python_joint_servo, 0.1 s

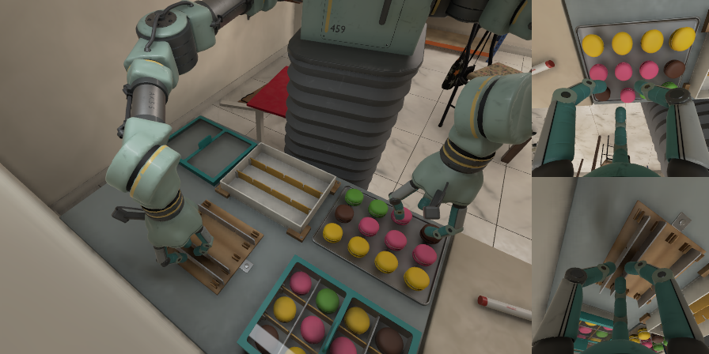R joints 84 18 -95 51 -119 96 17, 644 -169 60, 0 0 -100, -98 20 0, 17, tips 0 -17 147, 14 8 146, -14 9 146. L joints 87 49 -92 118 -127 105 -39, 435 223 119, 0 0 -100, 25 -97 0, 47, tips 0 32 147, 27 -16 147, -28 -16 147. Torso joints 464. Base. Camera 801 77 553, -60 -28 -75, -40 92 -2
right.servo_j([1.459, 0.307, -1.666, 0.897, -2.082, 1.677, 0.291])
right.gripper.move(0.017)
right.move_thumb(0.000, -0.017, 0.147)
right.move_index(0.014, 0.008, 0.146)
right.move_middle(-0.014, 0.009, 0.146)
left.servo_j([1.519, 0.852, -1.609, 2.058, -2.219, 1.833, -0.682])
left.gripper.move(0.047)
left.move_thumb(0.000, 0.032, 0.147)
left.move_index(0.027, -0.016, 0.147)
left.move_middle(-0.028, -0.016, 0.147)
torso.move(0.464)
base.move(0.000, 0.000, 0.000)

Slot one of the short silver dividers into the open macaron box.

right.servo_j([1.448, 0.304, -1.665, 0.891, -2.085, 1.666, 0.294])
right.move_thumb(0.000, -0.017, 0.146)
left.servo_j([1.519, 0.851, -1.609, 2.057, -2.219, 1.832, -0.682])
left.move_index(0.028, -0.016, 0.147)
